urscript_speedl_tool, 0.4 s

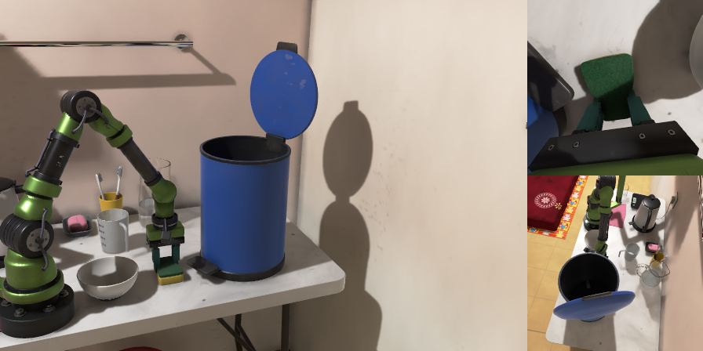R -242 727 1244, 0 100 0, -92 0 -39, 42. Camera 747, 1 34 94, 100 -4 0

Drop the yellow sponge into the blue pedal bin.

speedl(in_tool([0.000, 0.006, -0.051, 0.00, 0.00, 0.00]), a=5)
rq_move(153)
